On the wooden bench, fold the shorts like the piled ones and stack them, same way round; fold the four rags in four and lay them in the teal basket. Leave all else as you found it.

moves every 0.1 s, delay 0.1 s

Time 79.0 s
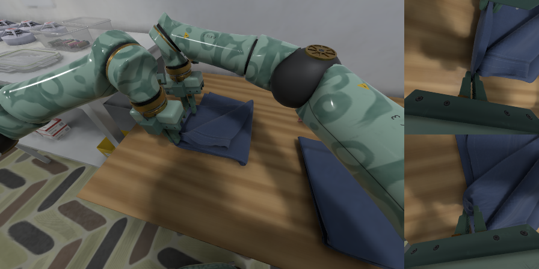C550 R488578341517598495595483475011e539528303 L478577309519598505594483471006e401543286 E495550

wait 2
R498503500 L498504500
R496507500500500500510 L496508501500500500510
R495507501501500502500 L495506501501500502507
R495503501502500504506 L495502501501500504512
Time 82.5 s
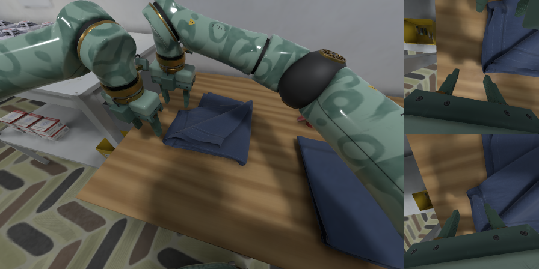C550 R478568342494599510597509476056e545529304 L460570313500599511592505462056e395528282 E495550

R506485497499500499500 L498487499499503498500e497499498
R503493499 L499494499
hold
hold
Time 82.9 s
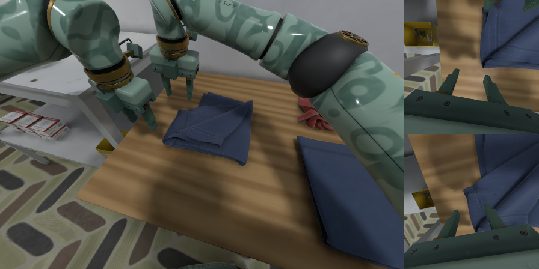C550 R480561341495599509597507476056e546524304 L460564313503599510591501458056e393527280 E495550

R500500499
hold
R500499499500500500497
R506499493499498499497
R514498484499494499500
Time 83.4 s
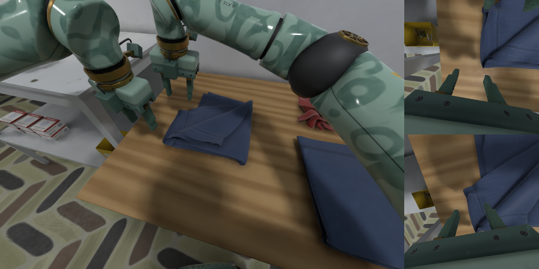C550 R480561341495599509597507476053e546524304 L460564313503599510591502458056e393527280 E495550

R523498475498490499500
R530498467497487498494
R533498463497485497500
R531498464497484498496
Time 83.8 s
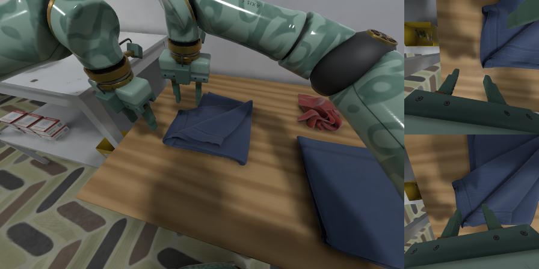C550 R489561331496600506599505489047e559524305 L460564313503599510591502458056e393527280 E495550

R529498466497484498500
R526499468497484497497e525501497
R523499470497484497500
R520500472497484498500
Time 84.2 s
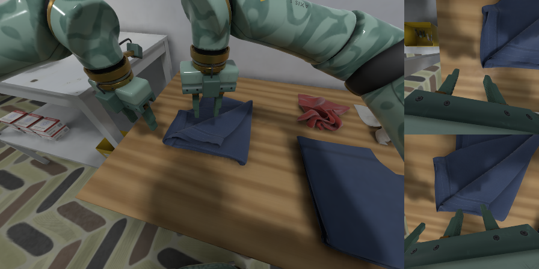C550 R502560317498600503599502513040e573524304 L460564313503599510591502458056e393527280 E495550

R519506472498484498500
R517515472499484499496
R514522475499484500500
R511526480499485500500
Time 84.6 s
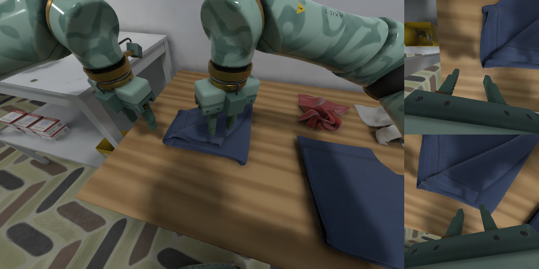C550 R510563305500600501593500536036e581526302 L460563312503599510591502458056e393527280 E495550

R507524487500488500500
R503521493502493501500
R501517497503497502500
R500515500504499503500
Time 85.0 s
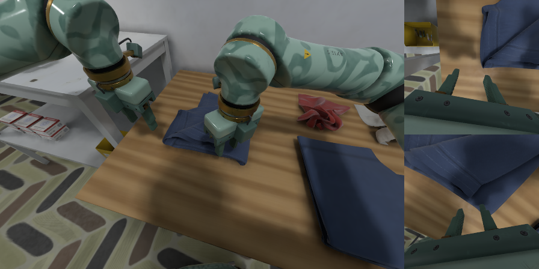C550 R514574299499600502585500552036e585532302 L460564312503599510591502458056e393527280 E495550

R499511500503500502500
R499508500502500502500
R499504500502500501500
hold
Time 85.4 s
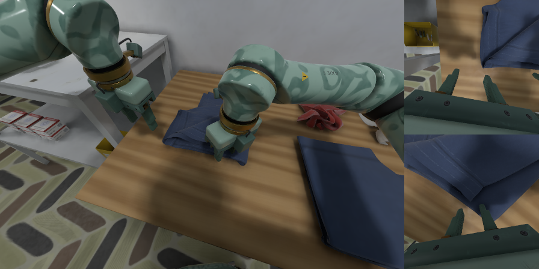C550 R513579299496600506585500553036e587536301 L460564312503599510591502458056e393527280 E495550

hold
R498499503
R496500507501500501500
R494500510
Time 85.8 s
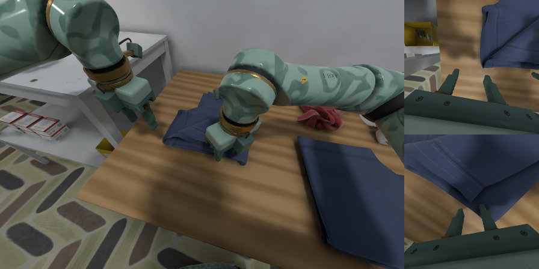C550 R513580300496600507585500553036e587536301 L460564312503599510591502458056e393527280 E495550

R492500513502500501500
R490500515
R490500515502500501500
R491499514503500502500
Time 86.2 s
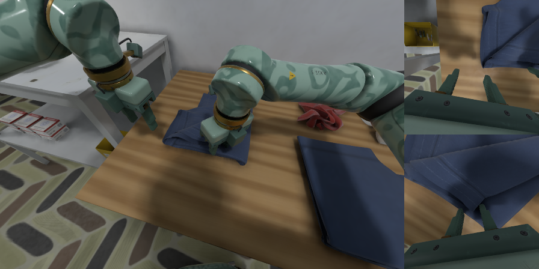C550 R510580306494599509585500553036e585536302 L460564312503599510591502458056e393527280 E495550

R491499514503500502500
R491500515502500501500
R491500515502500501500
R491499514502500502500
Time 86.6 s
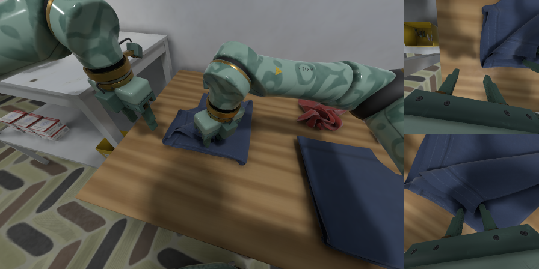C550 R506580312493599512585500553036e582536303 L460564312503599510591502458056e393527280 E495550

R491499515502500502500
R491499515502500501500
R490499515
R490499514502500501500
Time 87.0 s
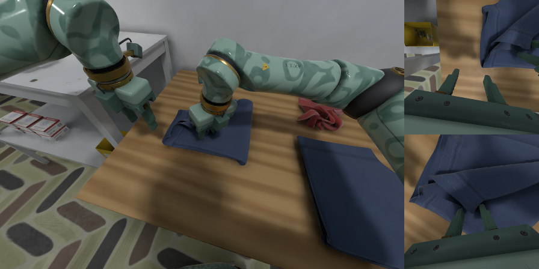C550 R502580319491598515585500553036e578536304 L460564312503599510591502458056e393526280 E495550

R491499514
R491500514e490503502
R491499514502500500500e490503502
R493499511502500501500
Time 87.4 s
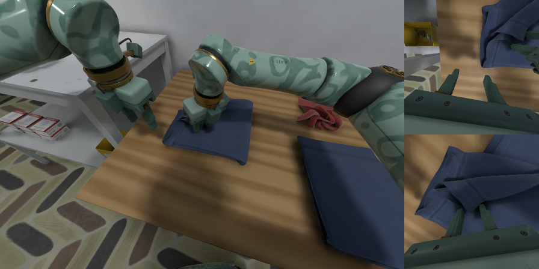C550 R497580325490598516585500553036e574536305 L460564312503599510591502458056e393526280 E495550

R495499508
R498500504
hold
hold
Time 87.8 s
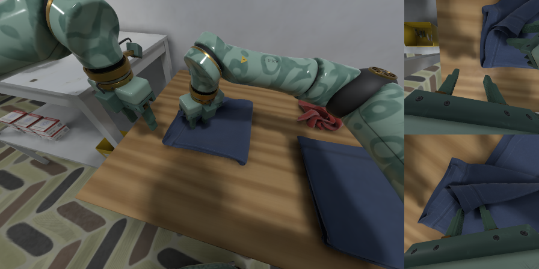C550 R495580329489598517585500553036e572537305 L460563312503599510591502458056e393526280 E495550

R500499499
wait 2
R499499502
R497499505
R494499508501500500500
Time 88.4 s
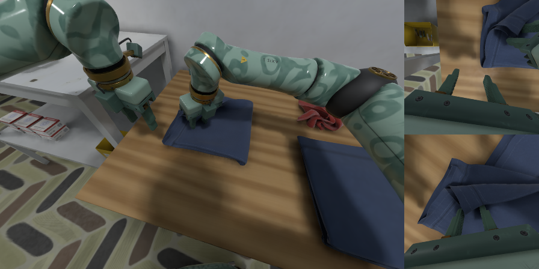C550 R495580330489598517585500553036e571537305 L460563312503599510591502458056e393526280 E495550

R492500512
R491500514
R491500514
R492499514501500501500
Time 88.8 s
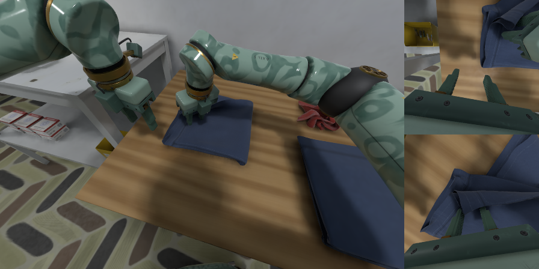C550 R491580335489598518585500553036e566536306 L460564312503599510591502458056e393526280 E495550

R492499514502500501500
R491499514
R489499516
R489500517501500501500
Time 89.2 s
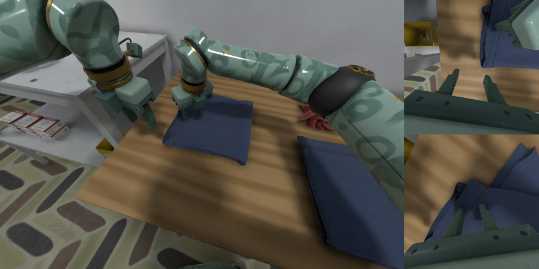C550 R488580341488598519585500553036e562536306 L460563312503599510591502458056e393526280 E495550

R490500516
R493499513
R495497508501500500500
R498488503
